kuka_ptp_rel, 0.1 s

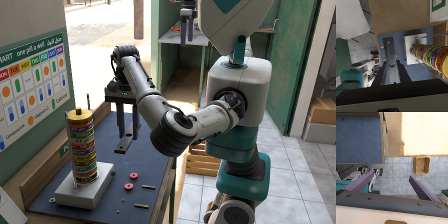R joints 166 53 -138 81 126 -115 17, 373 -414 1279, 0 0 -100, 0 -100 0, 128. L joints 131 75 -101 117 113 -110 145, 337 349 1125, 0 0 -100, 99 16 0, 34. Torso joints 386. Base. Camera -41 1078 1596, 29 -86 -43, -94 -33 3

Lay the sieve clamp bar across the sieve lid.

R: PTP_REL {A1 0.00, A2 0.03, A3 0.00, A4 0.07, A5 -0.01, A6 0.03, A7 0.04}
L: PTP_REL {A1 1.58, A2 -2.83, A3 0.20, A4 -4.63, A5 1.07, A6 -1.94, A7 -1.35}
L: GRIP(0.0)
